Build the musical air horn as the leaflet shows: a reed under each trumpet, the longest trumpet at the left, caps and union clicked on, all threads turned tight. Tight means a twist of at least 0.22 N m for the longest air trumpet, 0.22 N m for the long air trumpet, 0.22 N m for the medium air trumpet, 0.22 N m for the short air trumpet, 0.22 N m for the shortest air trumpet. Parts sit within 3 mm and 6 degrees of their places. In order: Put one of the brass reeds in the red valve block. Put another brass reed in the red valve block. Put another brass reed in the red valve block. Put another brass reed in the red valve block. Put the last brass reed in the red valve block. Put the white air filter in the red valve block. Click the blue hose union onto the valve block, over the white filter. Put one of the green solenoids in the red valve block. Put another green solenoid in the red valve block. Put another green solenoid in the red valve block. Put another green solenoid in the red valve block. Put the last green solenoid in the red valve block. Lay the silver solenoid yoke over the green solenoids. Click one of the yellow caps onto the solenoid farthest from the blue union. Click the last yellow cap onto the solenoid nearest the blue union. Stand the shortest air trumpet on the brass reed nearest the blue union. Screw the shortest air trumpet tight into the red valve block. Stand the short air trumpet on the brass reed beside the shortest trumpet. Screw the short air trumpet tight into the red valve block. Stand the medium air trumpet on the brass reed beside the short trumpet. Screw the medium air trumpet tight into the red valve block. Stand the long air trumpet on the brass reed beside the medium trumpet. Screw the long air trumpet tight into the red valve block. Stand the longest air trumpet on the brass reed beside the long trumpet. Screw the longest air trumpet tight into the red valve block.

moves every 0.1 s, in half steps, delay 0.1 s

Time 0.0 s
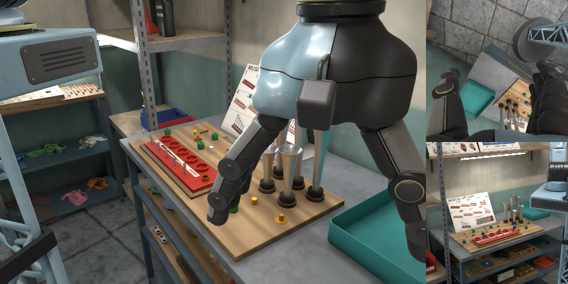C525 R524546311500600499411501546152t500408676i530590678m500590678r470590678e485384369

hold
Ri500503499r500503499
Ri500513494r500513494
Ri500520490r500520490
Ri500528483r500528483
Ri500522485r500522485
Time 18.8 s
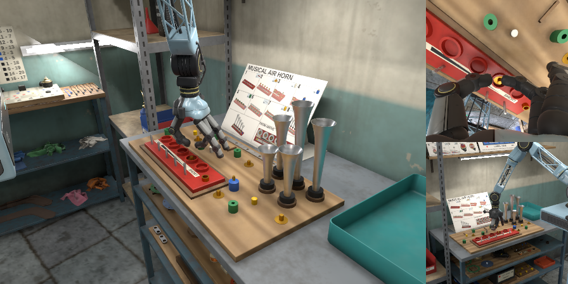C525 R482608489499600501592502460017t500479659i530610668m500519661r470612667e465440430

R506502606498516500500i500507494r500508494e482546551
R507510604500516500500i500503497r500504496e482552553
R507514604500516498500i500502498e482558553
R505522596500516498500i500503497r500502498
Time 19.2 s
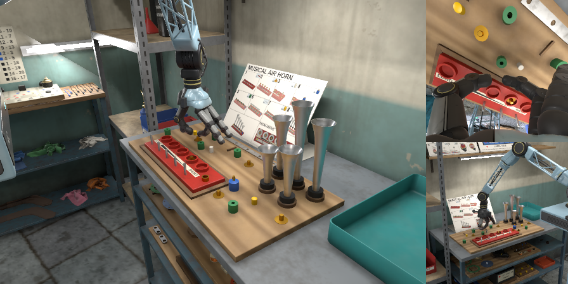C525 R483608511499600500586501449019t500478658i530621660m500520661r470623659e462450441

R504530584502514498500i500505496
R504532558502508498500
R504530534i500503497
R501518514
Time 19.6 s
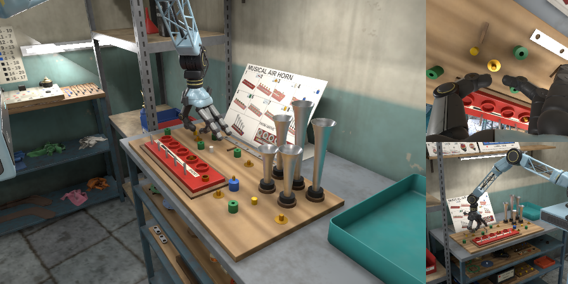C525 R484615530499600499581500441019t500478657i530624657m500520661r470625657e459466452

R500508502
hold
hold
hold
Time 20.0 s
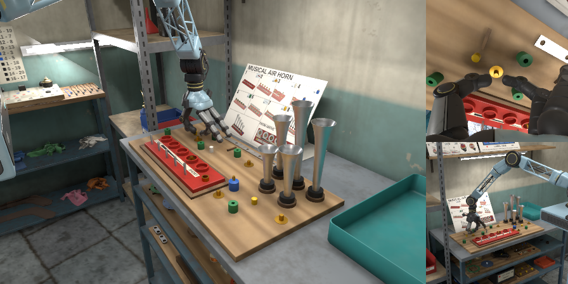C525 R484617531500600500581500441019t500478657i530625657m500520661r470625657e459466452

R500498500500502500500
R500504498t500503500m500496499
R500516498t500505500m500494499
R500522498
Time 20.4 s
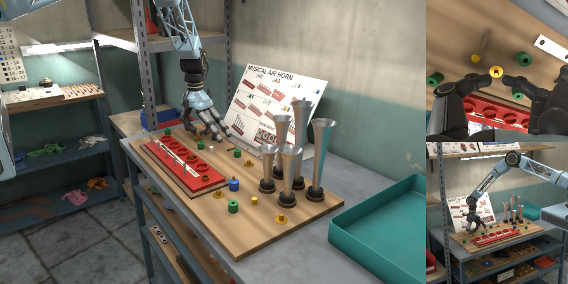C525 R484617530500600500580500441016t500479657i530625657m500519660r470625657e459467452

R500516500t500504500m500495500
R500508500t500503500m500495500
Rt500503500m500495500
Rt500504500m500495500
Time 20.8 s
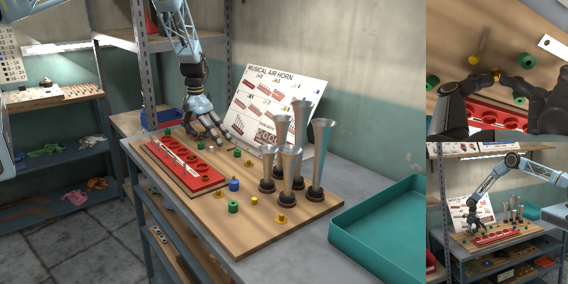C525 R484620530500600500580500441005t500484658i530625657m500512660r470625657e459469453

Rt500500499m500499499r500500501
Rt500501498i500496503m500496497r500497503
Rt500503497i500493506m500493495r500493506
Ri500493506r500493506
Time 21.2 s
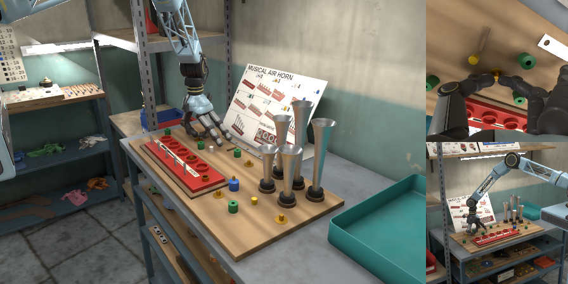C525 R484620530500600500580500441005t500483658i530622659m500512660r470623658e459469453

R500500500t500505498i500492506m500493496r500492506
R500492500i500492506r500492506
R498476498i500492506r500492506
R486460495500498500500i500492505r500492505
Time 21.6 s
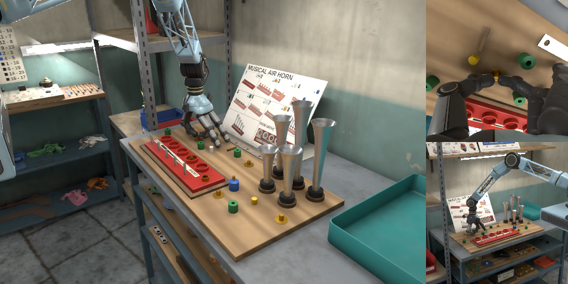C525 R484619531500600500580500441005t500484658i530613666m500511660r470614666e459467453

R467452488500494500500i500492505r500492505e487450487
R445454484500488500500i500492505r500492505e481442485
R422460478500480500500i500492505r500492505e471440490
R406472475500474500500i500493504r500492504e466446494
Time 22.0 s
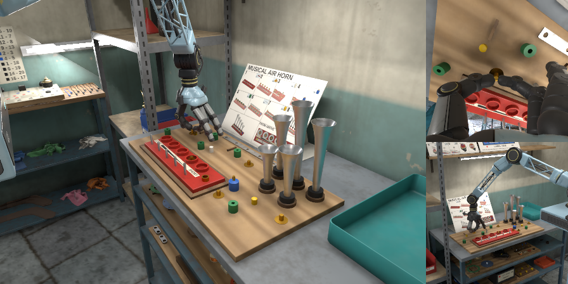C525 R477611528500600500583500444005t500484658i530605671m500511660r470605671e456459450

R404486473498472500500
R420504474498478500500
R445516482498486502500i500498500r500497501
R471518490500492502500
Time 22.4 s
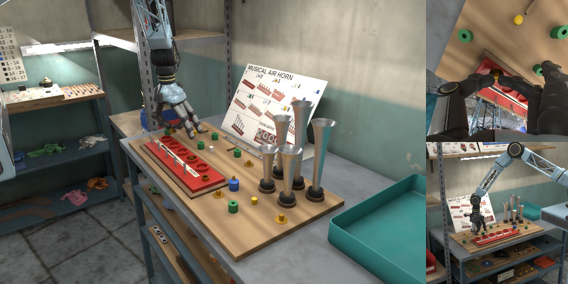C525 R457608523501600500592499462005t500484658i530598675m500511660r470597675e447449451

R490510497i500498501r500498501
hold
hold
hold
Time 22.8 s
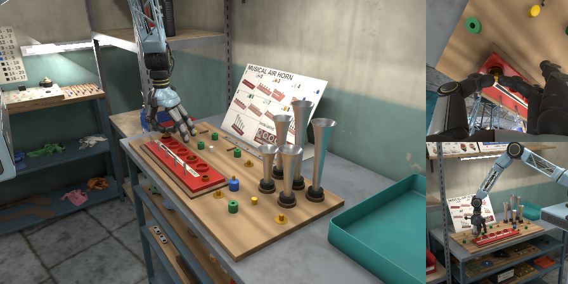C525 R454610522500600500593500464005t500484658i530596676m500511660r470595676e447450451

R500502500500500502500
R498502498500500504500
R500504498
R500504500500500504500
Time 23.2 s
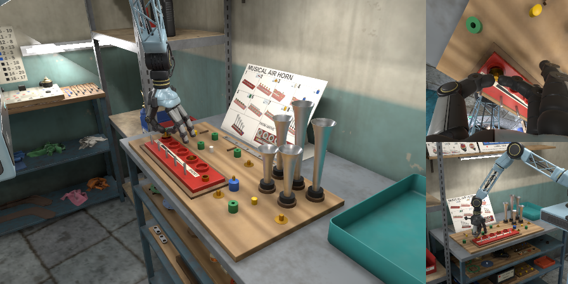C525 R454611522498600500593502464005t500484658i530596676m500511660r470595676e449450451

R500506500500500504500
R500508500500500504500
R500510498
R500514500
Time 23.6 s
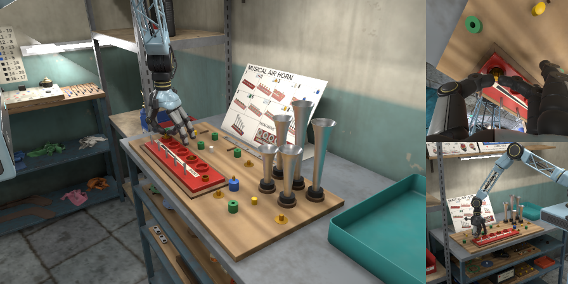C525 R454613522496600500593504464005t500484658i530596676m500511660r470595676e451452451

R500516500
R500516500
hold
hold
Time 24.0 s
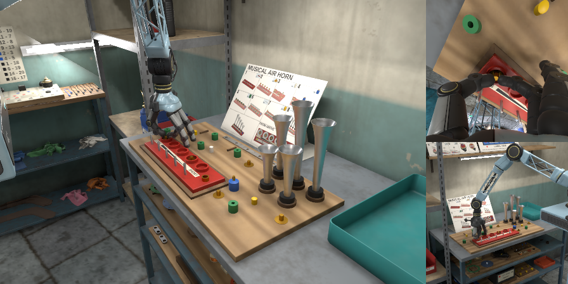C525 R454615522497600500593503464005t500484658i530596676m500511660r470598675e450454452

hold
hold
Rt500502499m500496499r500498501
R500502498t500500501m500499500r500500501
Rt500499500m500501500r500499500
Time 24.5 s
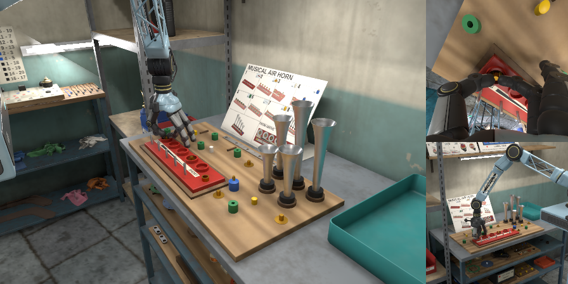C525 R454615522497600500593503465005t500483658i530596676m500511660r470599674e450454452

R500498498r500499500
R502488496t500498500m500502500r500499500
R506476494t500498500m500502500
R525468484t500495500i500502499m500506500r500501500
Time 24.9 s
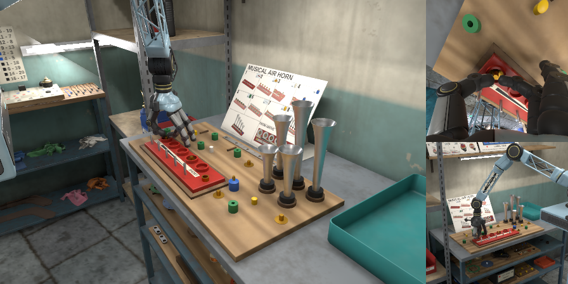C525 R455613521496600500593504464008t500482658i530596676m500513660r470599674e451452450

R546470473500498500500i500515491m500507500r500513493e531476464
R569474459500496500500i500520488r500518489e545480455
R582480448500494500500i500522486r500516489e551484452
R588486446500492500500i500514490r500513490e551488450
